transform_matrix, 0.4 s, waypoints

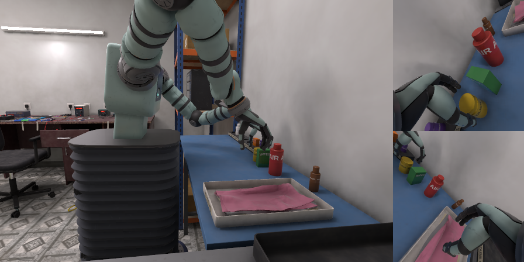R 402 -289 151, 0 0 -100, 100 1 0, 49, tips 12 9 104, 18 70 105, 4 70 105. L 539 -3 75, 0 1 -100, -93 37 0, 62, tips 12 -2 105, 18 -76 106, 3 -76 105. Base. Camera 187 -861 308, 8 98 -19, 100 -8 1
right matrix: -0.007 1.000 -0.004 0.402 1.000 0.007 0.001 -0.289 0.001 -0.004 -1.000 0.151; gripper: 0.049; thumb: 0.012 0.009 0.104; index: 0.018 0.070 0.105; middle: 0.004 0.070 0.105
left matrix: -0.373 -0.928 0.000 0.539 -0.928 0.373 0.011 -0.003 -0.010 0.005 -1.000 0.075; gripper: 0.062; thumb: 0.012 -0.002 0.105; index: 0.018 -0.076 0.106; middle: 0.003 -0.076 0.105
base: 0.000 0.000 0.000

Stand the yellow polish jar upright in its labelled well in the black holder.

right matrix: -0.007 1.000 -0.003 0.402 1.000 0.007 0.000 -0.289 0.000 -0.003 -1.000 0.151
left matrix: -0.373 -0.928 -0.001 0.539 -0.928 0.373 0.011 -0.004 -0.010 0.005 -1.000 0.045; gripper: 0.061; index: 0.018 -0.075 0.106; middle: 0.003 -0.077 0.105
